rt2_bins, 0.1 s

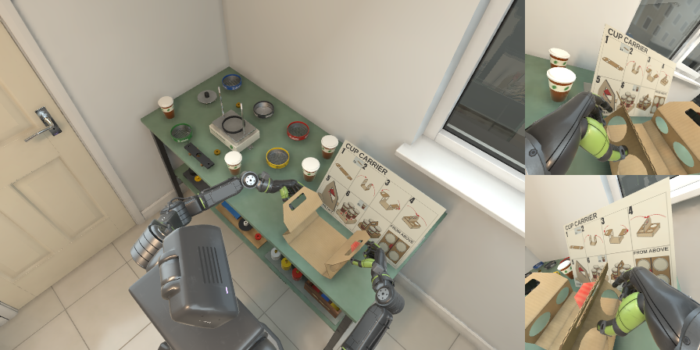R 557 -123 115, 0 85 -53, 100 -1 0, 47, tips 15 4 124, 15 89 126, 6 44 74, -10 40 66, -22 39 60. L 565 144 114, -1 -88 -48, -100 1 1, 48, tips 15 -4 124, 15 -90 125, 6 -43 74, -10 -40 66, -21 -39 59. Base. Camera -12 -273 1266, 40 43 -81, 71 -70 -3

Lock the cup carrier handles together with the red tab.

0 128 129 128 128 128 128 130 128 128 128 128 128 128 128 128 128 128 128 128 128 128 128 128 127 128 128 128 128 129 128 128 128 128 128 128 128 128 128 128 128 128 128 128 128 128 128 128
